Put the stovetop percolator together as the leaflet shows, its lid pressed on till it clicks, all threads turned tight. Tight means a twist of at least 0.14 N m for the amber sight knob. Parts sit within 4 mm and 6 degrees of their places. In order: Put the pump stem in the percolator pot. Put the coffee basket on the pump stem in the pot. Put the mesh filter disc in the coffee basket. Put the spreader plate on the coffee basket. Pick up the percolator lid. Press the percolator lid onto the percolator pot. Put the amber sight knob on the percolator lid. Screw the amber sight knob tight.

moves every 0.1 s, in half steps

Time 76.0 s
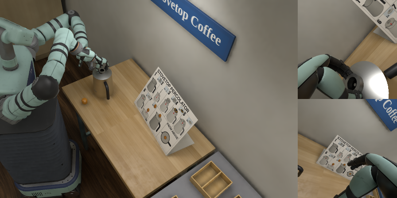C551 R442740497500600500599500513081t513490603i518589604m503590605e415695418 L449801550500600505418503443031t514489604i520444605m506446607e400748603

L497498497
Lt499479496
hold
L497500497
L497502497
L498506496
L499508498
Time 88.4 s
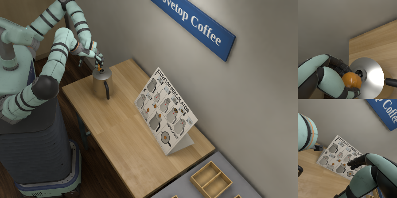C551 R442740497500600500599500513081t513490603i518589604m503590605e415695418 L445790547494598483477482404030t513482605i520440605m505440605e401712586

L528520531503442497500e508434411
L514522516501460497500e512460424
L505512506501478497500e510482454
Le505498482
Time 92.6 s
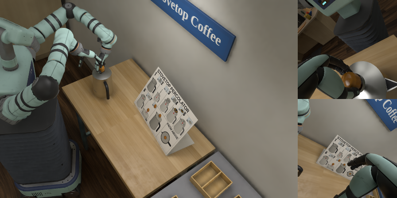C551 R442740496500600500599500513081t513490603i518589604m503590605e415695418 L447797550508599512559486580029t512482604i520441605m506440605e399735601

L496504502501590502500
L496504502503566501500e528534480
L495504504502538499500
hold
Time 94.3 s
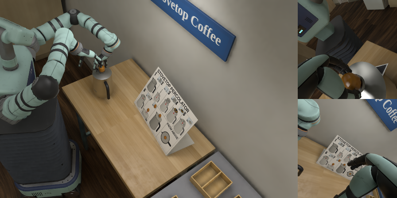C551 R442740497500600500599500513081t513490603i518589604m503590605e415695418 L447797550512599508586486549040t512488604i520435605m506435605e405742597

Lt501500500
L497496497500498500500t500499500
L497496497500480500500
L499498498500456500500
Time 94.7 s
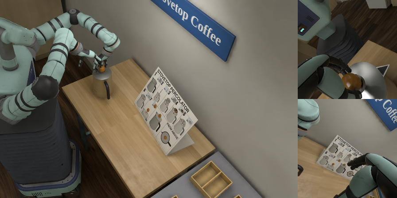C551 R442740497500600500599500513081t513490603i518589604m503590605e415695418 L446797550511599509583486554042t513488604i520434605m505433605e404742598

L499498498500430500500
L497498497500408500500
L497498497500398500500
L498496496499396498500e449482537
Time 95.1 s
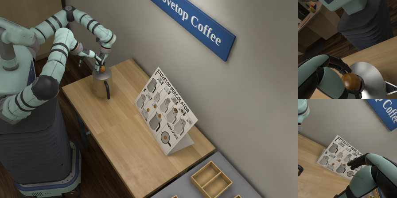C551 R442740497500600500599500513081t513490603i518589604m503590605e415695418 L446797550503599515533485593042t513488604i520434605m505433605e397742605

L501496497499396498500
L501496497499394498500
L500496496499394498500
L498496496499396498500
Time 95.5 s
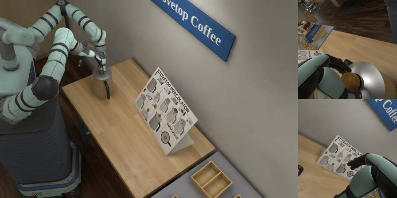C551 R442740497500600500599500513081t513490603i518589604m503590605e415696418 L447797550492599513455484588042t513488604i520434605m505433605e387736611

L499496498499396498500e482464499
L499496498499396498500
L498496496499396498500
L501498497499396498500
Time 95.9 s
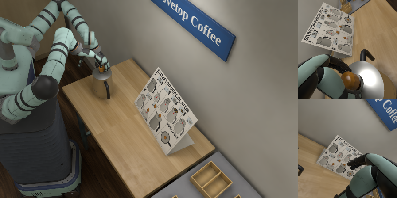C551 R442740497500600500599500513081t513490603i518589604m503590605e415695418 L446797549485599503406485529042t513488604i520434605m505433605e385729609

L502498499502396499500
L500498500502396499500
L500496500502396499500e552460441
L497496499503396501500
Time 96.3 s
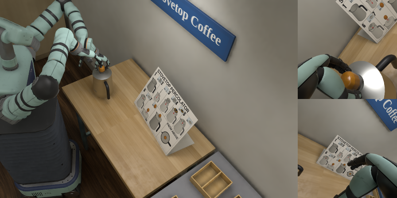C551 R442740497500600500599500513081t513490603i518589604m503590605e415695418 L447797549488599490413485452042t513488604i520434605m505433605e394722601

L497496499503394501500
L498496501504396500500
L495498498503402503500e536434396
L493500499503406503500e521400348
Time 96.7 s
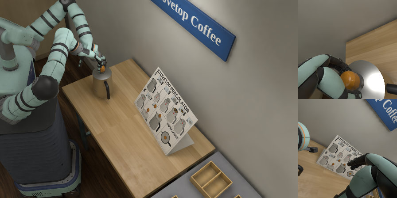C551 R442740497500600500599500513081t513490603i518589604m503590605e415695418 L447798549497599484473484405042t513488604i520434605m505433605e403711583

L496494502504418500500e508412343
L500488500504434498500e504452378
L500490500502458499500e503480428
Le504496470
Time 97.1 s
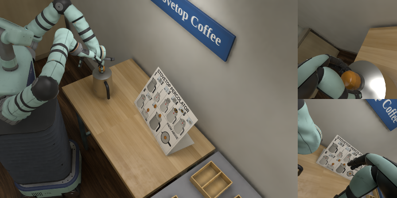C551 R442740496500600500599500513081t513490603i518589604m503590605e415695418 L447797549505599486522485404042t513488604i520434605m505433605e403698557

hold
hold
hold
hold
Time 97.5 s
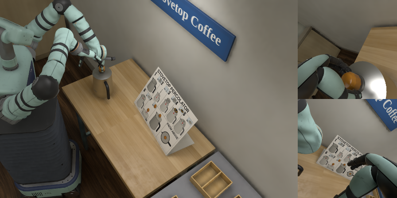C551 R442740497500600500599500513081t513490603i518589604m503590605e415695418 L447797550505599486523486404042t513488604i520434605m505433605e403698556

hold
L497498497
hold
hold
hold
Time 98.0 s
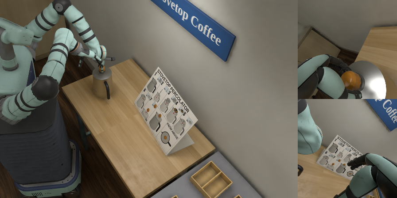C551 R442740497500600500599500513081t513490603i518589604m503590605e415695418 L447797549504599486522486404042t513488604i520434605m505433605e403698556

L496496502500498500500
L495494502t500497500i500503500m500503500
Lt500495500i500505500m500505500
Lt500495500m500505500
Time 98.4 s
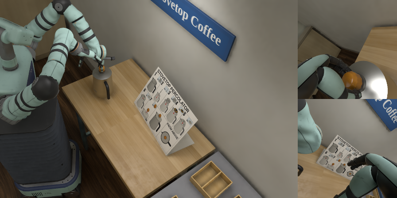C551 R442740497500600500599500513081t513490603i518589604m503590605e415695418 L447797550505599486523486404038t513486604i520436605m505436605e403698556

L498498501t500495500i500505500m500505500
Lt500499500i500502500m500505500
Lt500501500i500499500m500505500
Lt500494499i500503499m500502499
Lt501483496i499508498m500506497
Lt501481496i499509499
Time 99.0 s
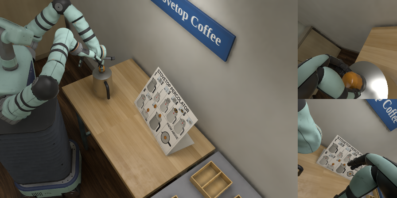C551 R442740497500600500599500513081t513490603i518589604m503590605e415695418 L447797550504599486523486404031t513484604i520440605m505441605e403698556

L497500499t502480495i499509498m500508497
L498504501500504500500t502479495i499510498
L498504501500522500500t502478494i499511497m499509497
L498502501500546500500t503475493i499512497m499510497
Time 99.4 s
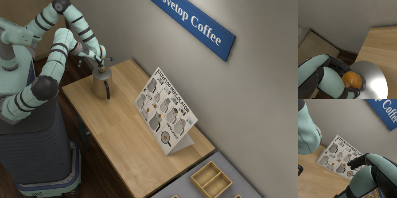C551 R442740496500600500599500513081t513490603i518589604m503590605e415695418 L447797550504599486516486402029t513483604i520440605m505441604e403698557

L500504500498574501500t503473491i499513497m500511496
L497504499498598501500t503471490i498514496m500512496e484514584
L497504497498606501500e482546634
L499504498497608499500t502473491e477576651
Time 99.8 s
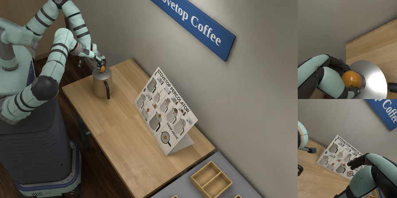C551 R442740496500600500599500513081t513490603i518589604m503590605e415695418 L446797550493599487452486414029t514481604i520439605m505440604e399701575

L499504498497606499500
L498504496497606499500
L498502495498608501500
L496502495500608500500
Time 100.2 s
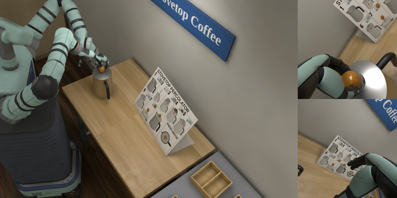C551 R442740497500600500599500513081t513490603i518589604m503590605e415695418 L447797550486599495404485476029t513481604i519439605m504441604e390713598

L496504495498608501500
L496504495498608501500
L494504496498606501500
L494504496498606501500
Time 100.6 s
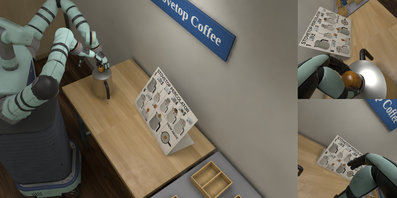C551 R442740497500600500599500513081t513490603i518589604m503590605e415695418 L447797550487599507417485554029t513481604i519439605m504441604e385721606

L495504498500608500500
L495504498501608502500
L493504499499608503500
L493504499499608503500
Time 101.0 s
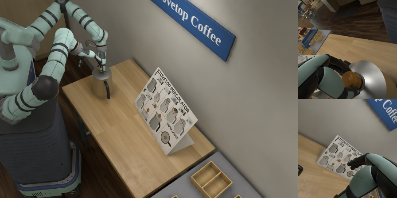C551 R442740497500600500599500513081t513490603i518589604m503590605e415695418 L447798550496599514482485597029t513481604i519439605m504441604e390731607

L493504499500608500500e553528471
L493504499500608500500
L493504499501608502500
L494504501503604501500e551514457
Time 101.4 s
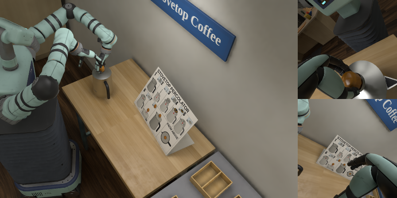C551 R442740497500600500599500513081t513490603i518589604m503590605e415695418 L447798550508599512559486580029t512481604i519439605m504441604e400736601

L496504502503586501500e539514465
L496504502503560501500t502473491e525532482
L495502502502532499500
hold
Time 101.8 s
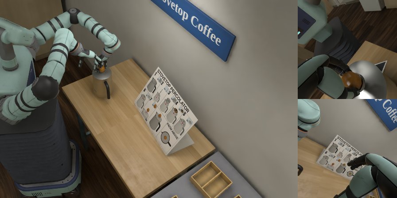C551 R442740496500600500599500513081t513490603i518589604m503590605e415695418 L447798550513599508589485544029t512482604i519440605m504441604e406740596

L496502502500502500500
hold
hold
L496498500e504518500
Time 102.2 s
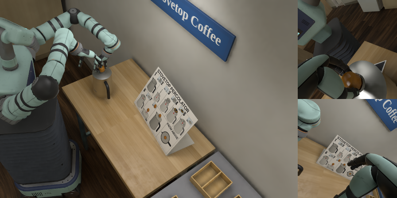C551 R442740497500600500599500513081t513490603i518589604m503590605e415695418 L447798550513599507589486543029t511482604i519440605m504441604e406740596

L496496502t502478494i499511498m500509497e503526503
L496496502t501493499i500504500m500503499e504518500
Lt500501500i500499500m500500499e504508498
Lt500501500m500499500
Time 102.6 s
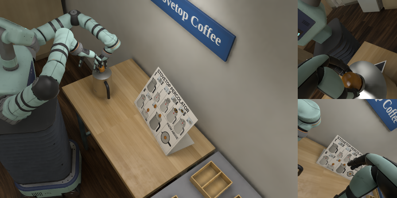C551 R442740497500600500599500513081t513490603i518589604m503590605e415695418 L447798550512599507589486543031t511484604i520439605m504440605e406743597

Lt500501500i500498500m500498500
Lt501501500i500498500m500498500
Lt501505500i500495500m500495500
Lt502505500i500496500m501495500
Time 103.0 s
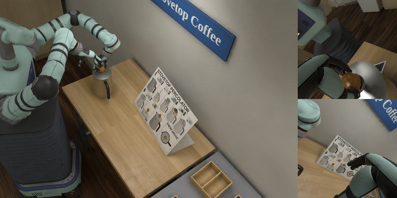C551 R442740497500600500599500513081t513490603i518589604m503590605e415695418 L447798550512599507589486543037t511486604i520436605m504437605e406743597

Lt501503500
Lt501500500
L499496498500498500500
L499496498500478500500
